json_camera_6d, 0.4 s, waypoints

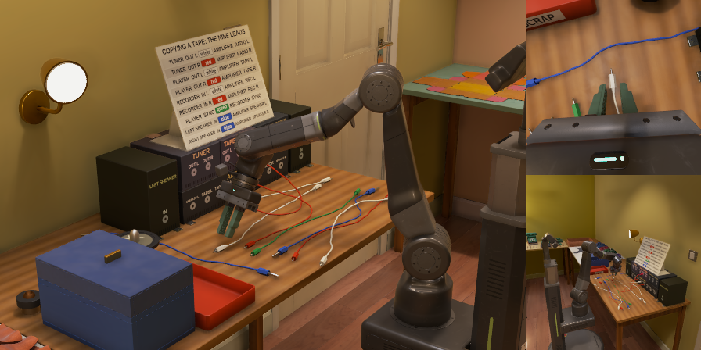R -95 145 2131, -35 94 -2, -70 -25 67, 21. Base. Camera 1738, -1 -94 -35
{"arm": {"position": [-0.095, 0.145, 2.131], "rotation": [-0.625, -0.252, -0.738, -0.696, -0.248, 0.674], "gripper": 0.021}, "base": [0.000, 0.000, 0.000]}

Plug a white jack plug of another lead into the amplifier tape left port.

{"arm": {"position": [-0.106, 0.178, 2.130], "rotation": [-0.612, -0.247, -0.751, -0.712, -0.241, 0.659], "gripper": 0.021}, "base": [0.000, 0.000, 0.000]}
